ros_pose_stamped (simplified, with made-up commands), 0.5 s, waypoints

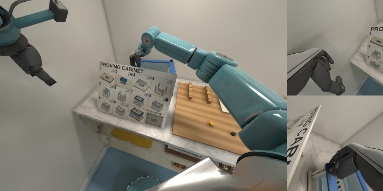R 678 -187 189, 0 0 -100, 94 34 0, 10, tips 15 32 124, 25 56 125, 6 58 125. L 458 140 344, 0 0 -100, -82 -58 0, 30, tips 16 -16 107, 16 -78 107, 6 -44 74. Base. Head -22 46. Camera 158 -30 506, 65 -26 -72, -37 -93 0
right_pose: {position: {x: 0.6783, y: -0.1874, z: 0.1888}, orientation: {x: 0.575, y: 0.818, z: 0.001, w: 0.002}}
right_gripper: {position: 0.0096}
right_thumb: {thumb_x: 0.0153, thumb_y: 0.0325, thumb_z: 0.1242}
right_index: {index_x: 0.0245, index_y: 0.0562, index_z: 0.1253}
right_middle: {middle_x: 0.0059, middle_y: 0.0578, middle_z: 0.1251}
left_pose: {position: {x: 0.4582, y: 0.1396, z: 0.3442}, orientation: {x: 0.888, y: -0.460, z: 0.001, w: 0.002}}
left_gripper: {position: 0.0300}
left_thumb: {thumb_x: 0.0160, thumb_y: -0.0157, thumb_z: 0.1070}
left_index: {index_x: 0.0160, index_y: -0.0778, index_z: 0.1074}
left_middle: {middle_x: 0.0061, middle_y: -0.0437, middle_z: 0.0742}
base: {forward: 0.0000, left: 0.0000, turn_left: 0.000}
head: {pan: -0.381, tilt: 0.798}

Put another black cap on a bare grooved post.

right_pose: {position: {x: 0.6784, y: -0.1874, z: 0.1933}, orientation: {x: 0.575, y: 0.818, z: 0.001, w: 0.002}}
right_gripper: {position: 0.0161}
right_thumb: {thumb_x: 0.0151, thumb_y: 0.0296, thumb_z: 0.1244}
right_index: {index_x: 0.0248, index_y: 0.0598, index_z: 0.1256}
right_middle: {middle_x: 0.0059, middle_y: 0.0614, middle_z: 0.1255}
left_thumb: {thumb_x: 0.0161, thumb_y: -0.0156, thumb_z: 0.1070}
left_index: {index_x: 0.0157, index_y: -0.0777, index_z: 0.1073}
left_middle: {middle_x: 0.0061, middle_y: -0.0435, middle_z: 0.0735}
